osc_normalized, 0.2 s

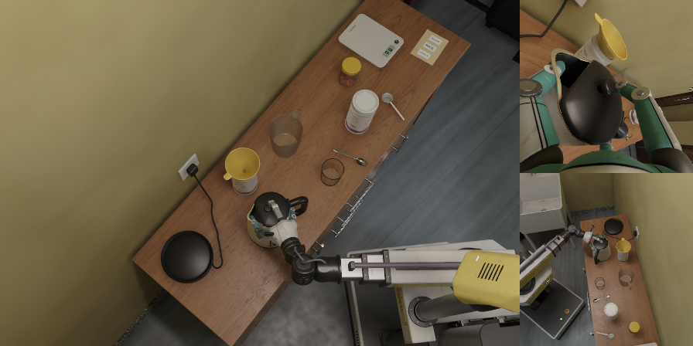R 321 592 213, 90 29 -34, 41 -84 36, 92, tips 0 -71 146, 5 5 145, -73 41 146. Camera -105 641 1721, 34 -2 -94, -10 -99 -2

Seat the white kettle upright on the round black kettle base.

[-0.014, -0.007, 0.120, -0.004, 0.007, 0.003, -0.09, 0.000, 0.000, 0.000, 0.005, 0.005, 0.019, -0.005, 0.015, 0.002]
